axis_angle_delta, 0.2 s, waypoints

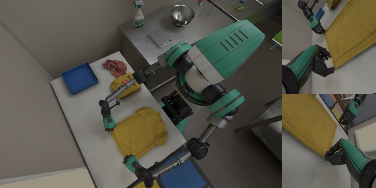R 635 -124 848, 23 4 -97, 4 100 5, 0, tips 14 41 124, 21 49 125, 6 49 126, -12 47 121, -27 49 109. L 632 166 881, 22 -5 -97, -4 100 -6, 36, tips 15 -21 124, 21 -72 125, 4 -72 125, -13 -72 122, -28 -74 109. Base. Camera 613 160 1916, -28 -34 -90, -83 55 5

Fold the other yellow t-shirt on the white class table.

right position: 0.0 0.0 0.0; thumb: 0.6 3.3 -1.7; index: -0.2 -1.8 -0.9; middle: -0.2 -0.9 -0.5; ring: 0.0 0.0 0.0; little: 0.0 0.0 0.0
left position: -1.0 -0.6 1.8; rotation: 0.35 0.91 -0.23 2.1; gripper: 3.6; thumb: 0.0 0.0 0.0; index: 0.0 -0.1 0.0; middle: 0.0 0.1 0.0; ring: 0.0 0.0 0.0; little: 0.0 0.0 0.0
base: 0.0 0.0 0.0
